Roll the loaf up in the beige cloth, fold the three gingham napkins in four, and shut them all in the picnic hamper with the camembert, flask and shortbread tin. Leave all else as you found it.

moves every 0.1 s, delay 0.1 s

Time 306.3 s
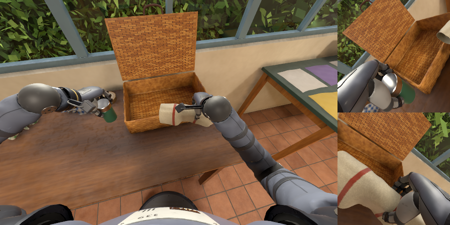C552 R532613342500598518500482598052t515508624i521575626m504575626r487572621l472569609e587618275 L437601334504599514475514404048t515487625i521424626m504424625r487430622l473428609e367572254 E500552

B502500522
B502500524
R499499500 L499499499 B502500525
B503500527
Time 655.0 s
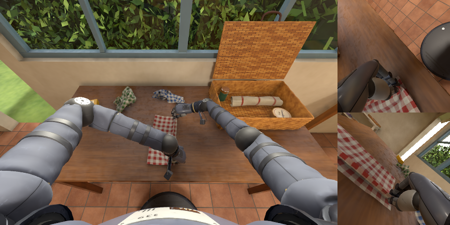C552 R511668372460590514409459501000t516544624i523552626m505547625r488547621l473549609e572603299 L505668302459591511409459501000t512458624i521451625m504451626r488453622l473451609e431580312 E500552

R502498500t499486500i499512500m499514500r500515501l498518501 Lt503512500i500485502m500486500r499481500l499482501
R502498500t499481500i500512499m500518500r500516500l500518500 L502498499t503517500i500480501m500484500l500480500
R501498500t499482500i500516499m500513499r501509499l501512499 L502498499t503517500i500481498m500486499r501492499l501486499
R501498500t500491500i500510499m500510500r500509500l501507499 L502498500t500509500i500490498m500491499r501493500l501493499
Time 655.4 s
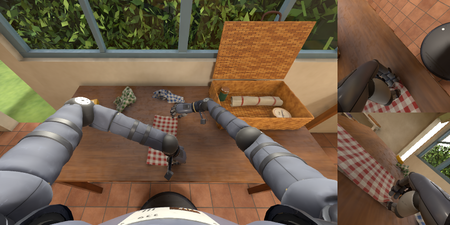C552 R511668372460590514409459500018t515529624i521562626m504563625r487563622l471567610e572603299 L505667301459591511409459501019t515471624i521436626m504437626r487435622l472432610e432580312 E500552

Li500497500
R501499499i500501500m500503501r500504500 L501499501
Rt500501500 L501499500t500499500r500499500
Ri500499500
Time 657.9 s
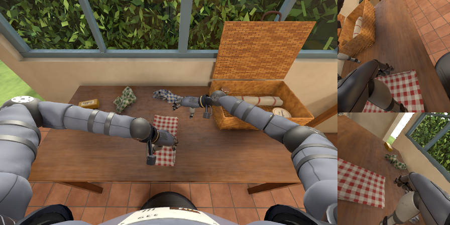C552 R520646363475596508411474538095t515492624i521602625m504602626r487602622l473598606e604591293 L495645307483598497406483470095t515508624i521398626m504398625r488398621l472398604e403571304 E500552

R499500488495512502500 L486497513498488494500
R499500487495512502500 L487500515499488495500
R499500487495512502500 L487501516499488495500
R499500487495512502500 L487501516498488495500
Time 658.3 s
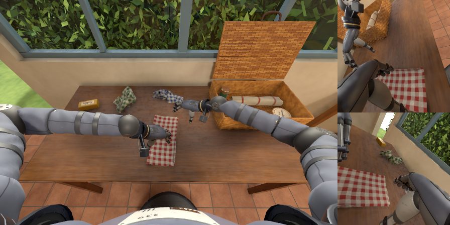C552 R520646357474596506421476557095t515492624i521602625m504602626r487602622l473598606e609588290 L488644313494600492412491453095t515508624i521398626m504398625r488398621l472398604e393572297 E500552

R499500487494512502500 L487502516498488495500
R499500487494512502500 L487501516499488494500
R499500488495512502500 L487501515499488494500
R499500488495512502500 L487501515499488495500
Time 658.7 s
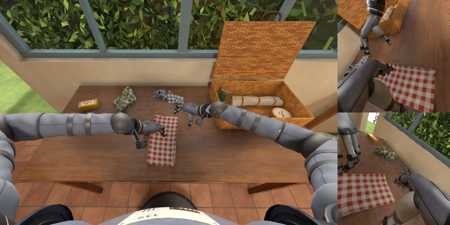C552 R520646352472596503434479572095t515492624i521602625m504602626r487602622l473598606e612590286 L483644320504599490422497438095t515508624i521398626m504398625r488398621l472398604e388573291 E500552

R499500487495512502500 L488501516498488495500
R499500487495512501500 L488502515498488494500e492500491
R499500487495512501500e501510490 L488502515499487494500
R499500488495512502500e500509490 L487501516499487495500
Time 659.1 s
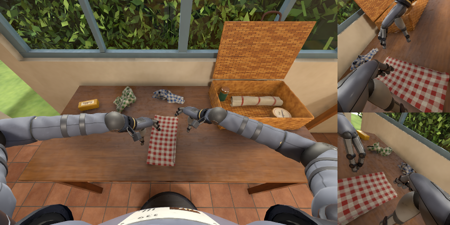C552 R519646346470595501448483584095t515492624i521602625m504602626r487602622l473598606e612594281 L478645327515598489434501425095t515508624i521398626m504398625r488398621l472398604e384573287 E500552

R499500488495512502500e499510490 L487501515498488495500
R498501487495512502500 L487501515499488495500
R499500487495512501500 L487501515499488494500
R499499488495512501500 L488501515499488494500
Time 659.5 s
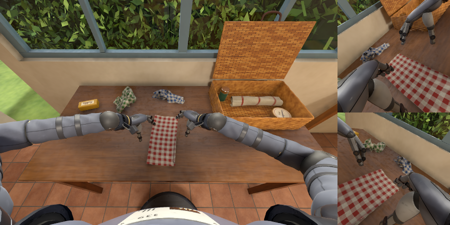C552 R519646341467595499465488593095t515492624i521602625m504602626r487602622l473598606e612599276 L473645333524597490450504414095t515508624i521398626m504398625r488398621l472398604e381574282 E500552

R499500488496511502500 L488502514498489495500
R499501489496510502500 L490501512499490496500
R500501493497507501500 L493501508499493497500
R500500497498503500500 L497500504500496499500
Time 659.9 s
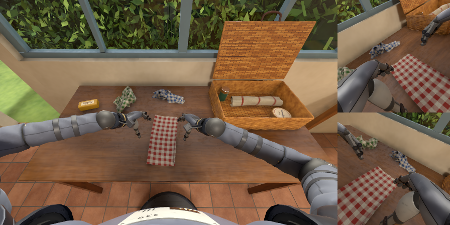C552 R519646336465594499480494598095t515492624i521602625m504602626r487602622l473598606e611603272 L469645339532594493464505407095t515508624i521398626m504398625r488398621l472398604e379576279 E500552

R500500498 L499500502
L500500501500500500500
L500500500
R500500500
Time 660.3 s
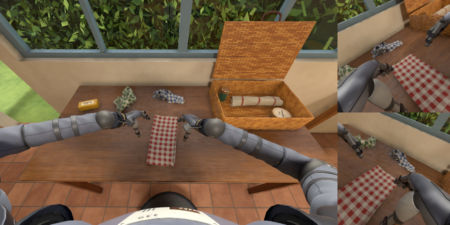C552 R519646336465594498482495598095t515492624i521602625m504602626r487602622l473598606e611604272 L468645340533594493466505406095t515508624i521398626m504398625r488398621l472398604e379577279 E500552

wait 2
R499502500500501500500 L501502500
R497504500 L503504499500499500500
R492510500500502498500 L507510498501497501500
R488517500501503497500 L511516498501495503500
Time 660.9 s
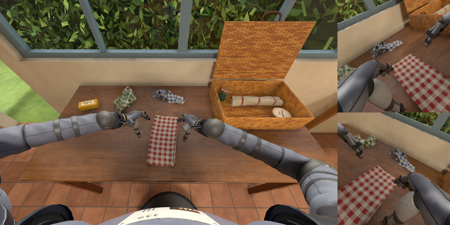C552 R518647336465594499482495598095t515492624i521602625m504602626r487602622l473598606e610605272 L469646340533594493467505406095t515508624i521398626m504398625r488398621l472398604e379578279 E500552

R485521499501504497500 L513521497501494503500
R485522499500505496500 L514523497501494503500
R485522500501505496500 L514524496501494504500
R486522500501504497500e480513501 L513522496501495504500
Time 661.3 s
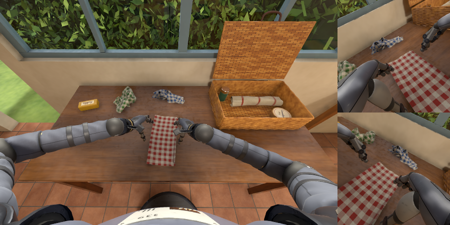C552 R512655336470595501488495599095t515492624i521602625m504602626r487602622l473598606e602612272 L474655339530595497474505404095t515508624i521398626m504398625r488398621l472398604e385587279 E500552

R490519499500503498500 L510518498501496502500
R494515500 L506515499501498501500
R496512500500501499500 L503512499e506505501
R498511500 L501511499
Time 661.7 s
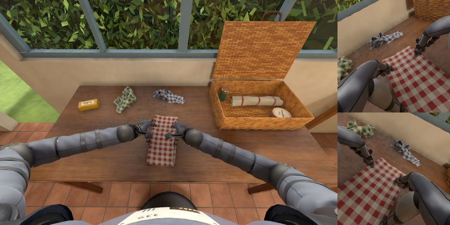C552 R508663336473596502492495600095t515492624i521602625m504602626r487602622l473598606e595616272 L478663338526596500479506402095t515508624i521398626m504398625r488398621l472398604e390595280 E500552

R499510500 L501510500
R499510499 L501510500
R499509500 L501508500
R500508500 L501508499
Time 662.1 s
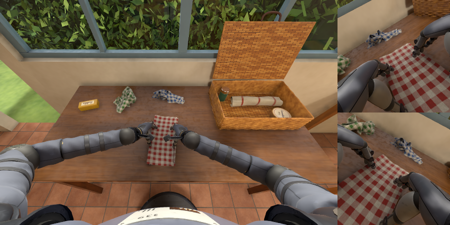C552 R507668336474596503493495600095t515492624i521602625m504602626r487602622l473598606e593618271 L478668338526596500479506402095t515508624i521398626m504398625r488398621l472398604e392597280 E500552

R500505500 L500506500
R500503500
Rt500501501 L500501500
hold
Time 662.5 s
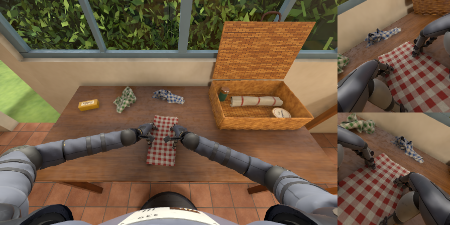C552 R507670336474596503493495600096t515491624i521602625m504602626r487602622l473598606e593618271 L478670338526596500479506402095t515509624i521398626m504398625r488398621l472398604e392598280 E500552

hold
hold
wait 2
Rt500501500m500500499
R500503499501500500500 Lt500499501
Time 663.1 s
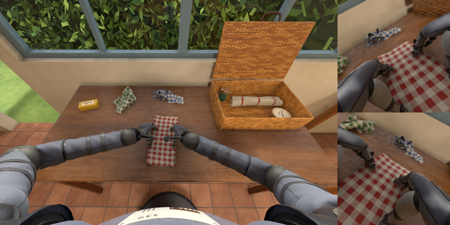C552 R507670336474596502493496600095t515492624i521602625m504602626r487602622l473598606e593618271 L478670338526597500479505402095t515509624i521398626m504398625r488398621l472398604e392598280 E500552

hold
hold
hold
hold
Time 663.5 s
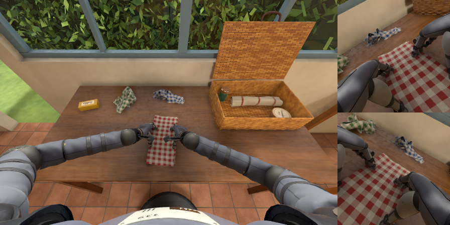C552 R507670336473596502492495600096t515491624i521602625m504602625r487602622l473598606e593618271 L478670338526597500479505402095t515508624i521398626m504398625r488398621l472398604e392598280 E500552

R500503500499500500500t501502500 L501501500498499501500
R500503500498500499500 L501501500497500501500
R500503500498500499500 L501501501
R500503500m500500501
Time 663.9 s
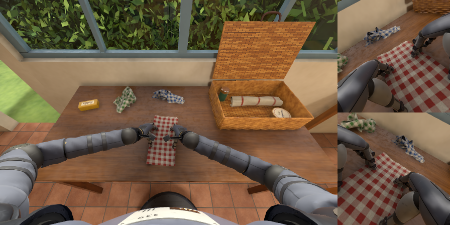C552 R507670336474597501492497600094t516493624i521602625m504602625r488603621l473598606e592618271 L479670338525597497479503402094t515507624i521398626m504398625r488398621l472398604e393598281 E500552

Lt500501500
Rt499499500
hold
hold
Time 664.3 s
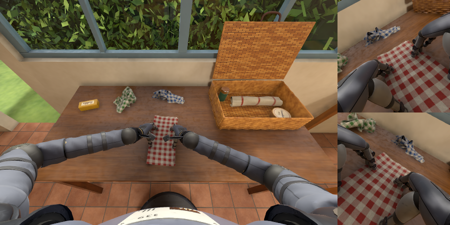C552 R507670336474597501492497600094t515493624i521602625m504602625r488602621l472598606e592618272 L479670338525597498479503402095t515508624i521398626m504398625r488398621l472398604e393598281 E500552

Rt500507501i500495500m500494501r500494500l500495502 Lt500496500i500502500m500505500r500505500l500503501
Rm500494500
Rr500494500l500495502 Lt500496500i500503500m500505500r500505500l500501501
Rt500505500i500496500m500495500r500494500l499494501 Lt500495500i500504500m500505500r500506500l500501501
Ri500496500m500494501r500494500l499496500 Lt500495500m500505500l500508504
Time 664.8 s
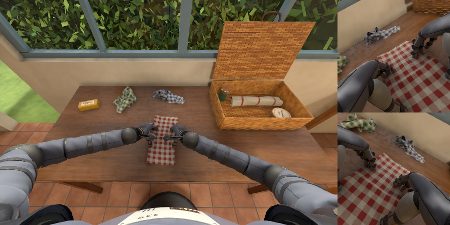C552 R507670336474597501492497600086t516497625i521597626m504599625r488598621l473591609e592618272 L479670338525597498479503402089t515504624i521401626m504401625r488402621l472401605e393598281 E500552

Rt499504500i500496500m500494501r500493501 Lt500495500i500503499m500505500r500506500l500502501
Rt499505500i500496500r500493501 Lt500495500i500503499m500505500r500506500l500504502
R501503499i500496500m500495500l499503498 Lt500495500i500504500m500505500r500506500l501505502
Rt500504500i500496500m499495500r499495500l499503498 Lt500495500i500506500m500505500r500506500
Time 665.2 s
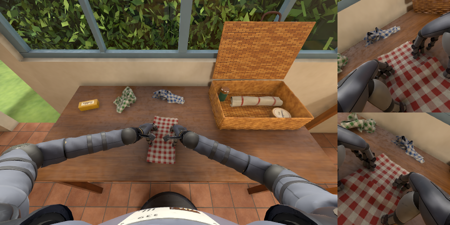C552 R507670336474597501492497600076t515502625i521592626m505594625r488592621l473583611e592618272 L479670338525597498479503402077t515498624i521406625m504407625r488409621l472405607e393598281 E500552

Rt500504500i500496500m499495500r499495500l499508498 Lt500495500i500506500m500505500r500506500l500505501
Rt500504500i500496500m500495500r499495500 Lt500495500i500505500m500505500r500506500l500504500
Rt500504500i500496500m500495500r500495500 Lt500496500i500506500m500505500r500505501l500504500
Rt500504500i500496500m500495500r500495500 Lt500496500i500506500m500505500r499505501l500504500
